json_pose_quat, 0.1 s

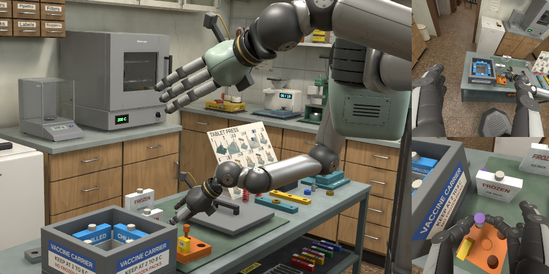R 553 -67 112, 70 -4 -71, -4 -100 2, 15, tips 0 -18 144, 23 78 145, 0 14 146, -23 78 145. L 380 380 567, 73 -45 -52, -44 -89 14, 126, tips 0 76 145, 23 -74 147, 0 -74 147, -23 -74 147. Base. Camera 113 1327 678, 24 -95 -20, -97 -25 5
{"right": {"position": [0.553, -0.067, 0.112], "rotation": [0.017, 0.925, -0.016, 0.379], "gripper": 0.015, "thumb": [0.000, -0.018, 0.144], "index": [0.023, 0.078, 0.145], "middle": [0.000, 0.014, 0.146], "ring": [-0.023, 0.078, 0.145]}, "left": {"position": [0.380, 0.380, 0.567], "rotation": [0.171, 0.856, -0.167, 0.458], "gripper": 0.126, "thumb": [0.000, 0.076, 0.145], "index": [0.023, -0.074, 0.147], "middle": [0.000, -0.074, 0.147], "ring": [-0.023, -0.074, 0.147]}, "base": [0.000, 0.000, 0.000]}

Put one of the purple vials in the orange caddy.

{"right": {"position": [0.553, -0.064, 0.107], "rotation": [0.014, 0.926, -0.017, 0.377], "gripper": 0.000, "thumb": [0.000, -0.009, 0.141], "middle": [0.000, 0.001, 0.141]}}
